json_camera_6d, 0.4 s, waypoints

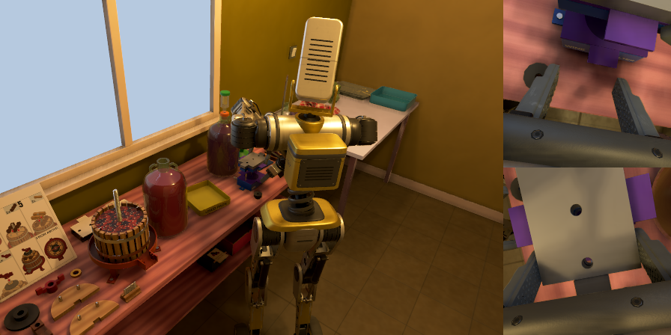R 30 -44 1771, -32 93 15, -80 -35 49, 90. L 73 47 1697, -51 50 70, 60 -38 71, 58. Base. Camera 999, 7 -85 -52
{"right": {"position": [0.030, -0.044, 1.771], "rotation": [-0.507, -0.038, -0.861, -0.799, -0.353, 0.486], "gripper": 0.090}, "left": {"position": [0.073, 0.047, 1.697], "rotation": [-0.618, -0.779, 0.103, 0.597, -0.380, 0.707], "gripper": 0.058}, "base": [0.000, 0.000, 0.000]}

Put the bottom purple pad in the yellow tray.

{"right": {"position": [0.083, -0.079, 1.781], "rotation": [-0.596, -0.088, -0.798, -0.712, -0.401, 0.576], "gripper": 0.079}, "left": {"position": [0.062, 0.042, 1.720], "rotation": [-0.543, -0.840, 0.009, 0.597, -0.379, 0.707], "gripper": 0.059}, "base": [0.000, 0.000, 0.000]}
